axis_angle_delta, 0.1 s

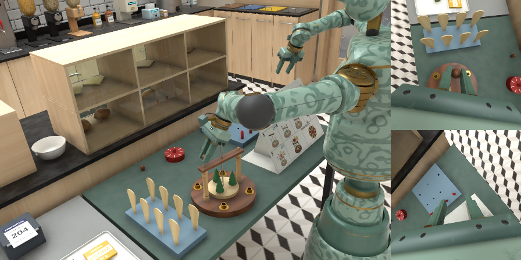R 453 -318 297, 39 -10 -92, -61 -78 -17, 46. L 459 391 212, 27 42 -86, 83 -56 -1, 20. Base. Camera -94 1196 853, 52 -71 -48, -83 -55 -7

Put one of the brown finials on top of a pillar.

right position: 0.0 0.0 0.0
left position: 0.1 0.3 -0.7; rotation: -0.77 -0.64 0.07 0.6; gripper: 0.0
base: 0.0 0.0 0.0
